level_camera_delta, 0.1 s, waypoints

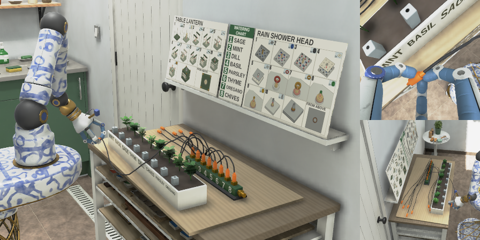R -337 704 1863, 62 78 11, -53 51 -68, 7, tips 0 -15 133, 8 8 130, -5 7 130. Base. Camera 1623, 0 31 95, 100 0 0

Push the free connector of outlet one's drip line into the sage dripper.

R517468484479504482493t500518487i483487484m515488485 B501501500
